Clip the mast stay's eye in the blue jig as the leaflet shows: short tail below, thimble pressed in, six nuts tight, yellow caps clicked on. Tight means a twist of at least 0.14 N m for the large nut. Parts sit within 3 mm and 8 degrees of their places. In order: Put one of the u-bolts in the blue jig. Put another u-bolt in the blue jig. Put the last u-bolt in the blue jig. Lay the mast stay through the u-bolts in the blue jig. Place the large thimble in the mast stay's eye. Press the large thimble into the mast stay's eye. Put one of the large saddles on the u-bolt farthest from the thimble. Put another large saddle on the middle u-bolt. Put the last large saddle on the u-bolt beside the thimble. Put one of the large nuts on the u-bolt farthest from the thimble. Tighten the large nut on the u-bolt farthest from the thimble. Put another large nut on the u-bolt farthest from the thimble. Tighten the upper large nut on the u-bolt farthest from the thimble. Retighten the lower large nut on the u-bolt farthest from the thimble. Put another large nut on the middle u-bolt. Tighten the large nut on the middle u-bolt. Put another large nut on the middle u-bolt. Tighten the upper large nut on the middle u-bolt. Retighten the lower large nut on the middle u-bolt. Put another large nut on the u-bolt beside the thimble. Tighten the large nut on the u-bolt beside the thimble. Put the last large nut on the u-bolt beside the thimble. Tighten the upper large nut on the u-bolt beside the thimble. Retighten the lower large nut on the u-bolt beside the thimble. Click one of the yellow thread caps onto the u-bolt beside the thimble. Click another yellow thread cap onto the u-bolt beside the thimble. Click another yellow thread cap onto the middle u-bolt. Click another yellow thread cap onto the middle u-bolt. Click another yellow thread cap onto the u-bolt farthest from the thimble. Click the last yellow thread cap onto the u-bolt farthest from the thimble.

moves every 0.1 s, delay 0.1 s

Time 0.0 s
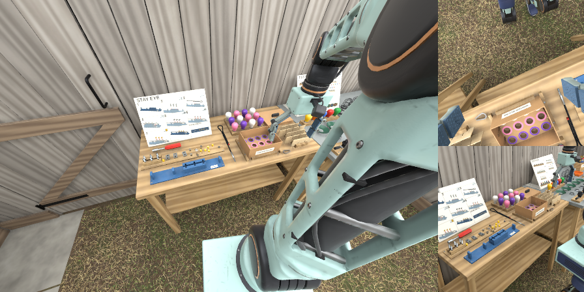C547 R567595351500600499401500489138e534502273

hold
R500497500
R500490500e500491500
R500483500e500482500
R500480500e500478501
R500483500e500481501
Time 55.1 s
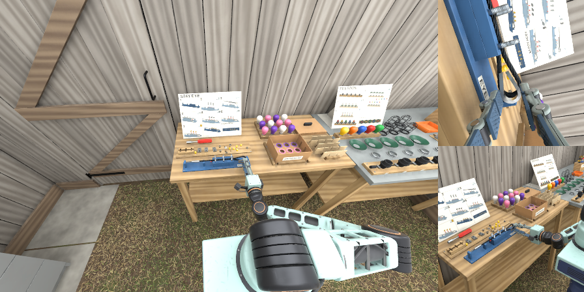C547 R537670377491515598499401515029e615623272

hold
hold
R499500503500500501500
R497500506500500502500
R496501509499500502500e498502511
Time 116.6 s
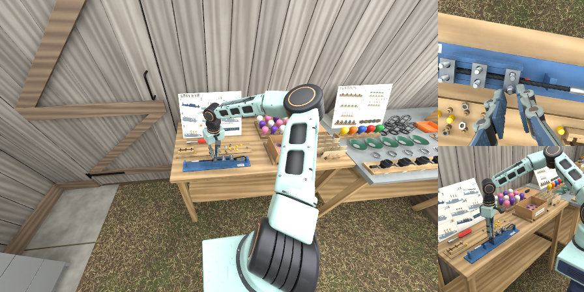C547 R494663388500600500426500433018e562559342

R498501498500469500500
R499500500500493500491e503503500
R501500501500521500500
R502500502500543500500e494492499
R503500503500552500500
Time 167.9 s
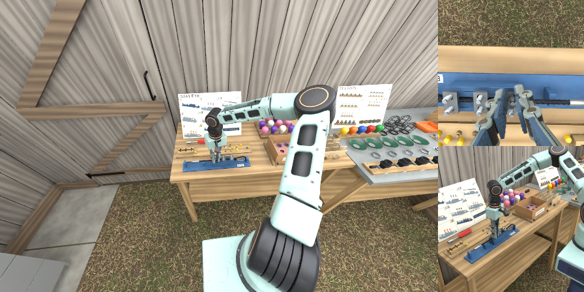C547 R496663380500600500402500483014e565554339

R496500501500553501500e489488498
R496500501500553501500e487487498
R496500502500553501500e486487498
R497500503500549501500e487488498
R498500502500531500500
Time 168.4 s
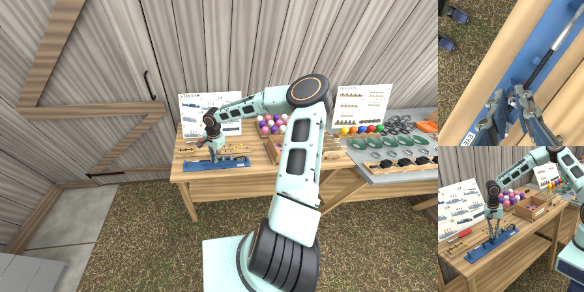C547 R494663380500600500425500567014e559549338

R499500501500511500500
hold
hold
R501500499500477500510
R503500498500455500504e514511501
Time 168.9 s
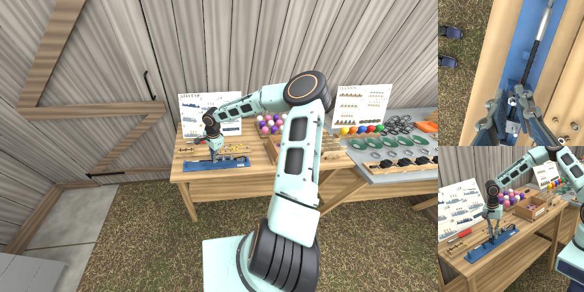C547 R494663380500600500428500570017e557547338

R504500498500448500500
R504501498500446500500e516515502
R503500499501446500500e515515502
R505500500500446500500
R504500501500447499500e511514502
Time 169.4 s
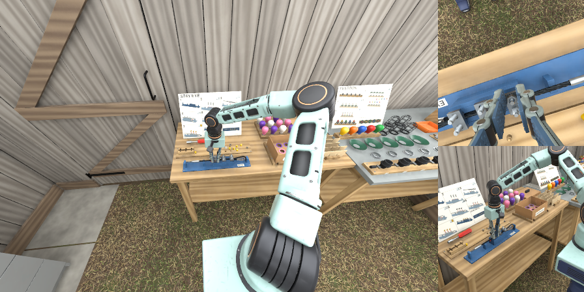C547 R496662379500600500401500487018e564553339

R503501502500447499500e511515502
R503501503500446500500
R503500503500451500500e507513502
R501502502500468499500
R500504500
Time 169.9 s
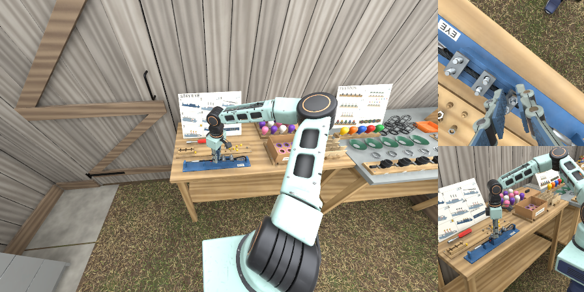C547 R497663381500600500455500411018e569562340

hold
hold
R500502500500500500500
hold
hold
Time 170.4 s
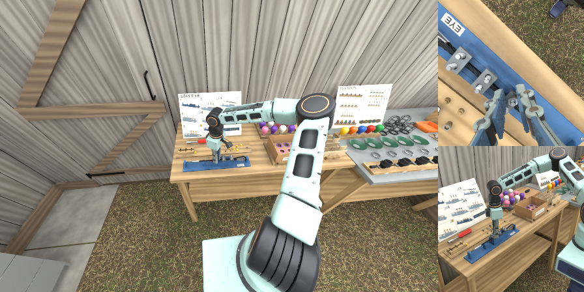C546 R498663381500600500456500410018e569562340

R500500500
R500499499500504500491
R499499498500523501500
R498499498500542501500e495490498
R497499498500552500500
R496499498500554500500e490488499
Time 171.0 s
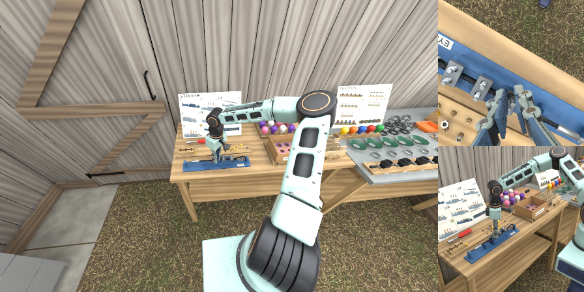C547 R497663380500600500422500437012e567557339

R496499499500553501496e491489499
R496499500500553501500e490488499
R496500501500553501500e488487499
R496500502500554500500e487486498
R497500502500554501500e486487498
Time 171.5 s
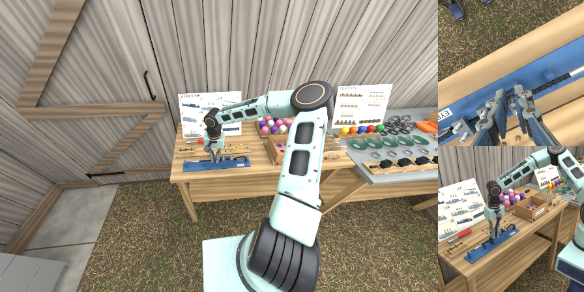C547 R495663380500600500402500522012e562552339

R497499503500551501500
R498499502501531500500
R499500501501507500510e499499500
R501499499501479500505
R503499498500458500500e513511501
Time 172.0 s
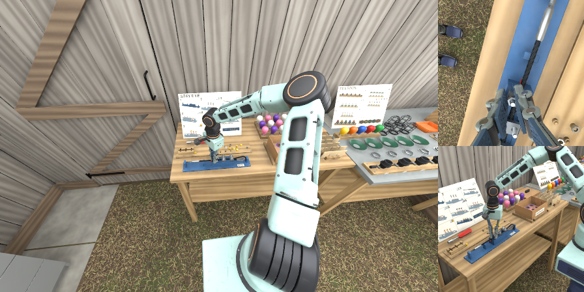C547 R494663380500600500434500575015e558548338

R504501497500447500500
R504501498500447500500e514514502
R504500500500448499500e513515503
R504500501500446499500e512514502
R504500501500446500500e511515502
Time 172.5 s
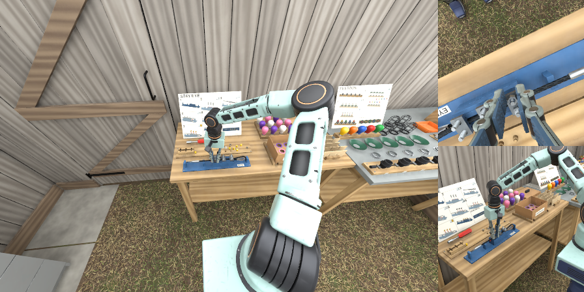C547 R496663380500600500400500498018e564554339

R503500501500447500500e510515502
R503500502501447499500
R503500503501450499500e506511502
R501500502500468500500
R500501500500493500491
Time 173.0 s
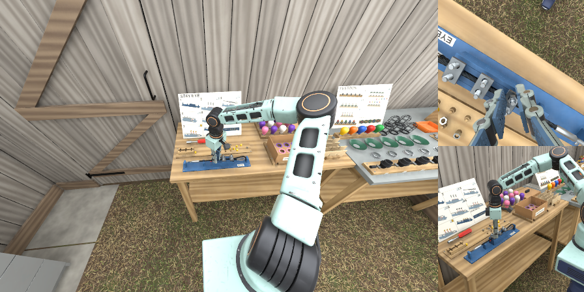C547 R498663381500600500448500415018e569561340

R499501498500521500500
R498500497500543500500e493490499
R497500498500552500500
R496500498499553501500e491488499
R496500499499553501496e491489499
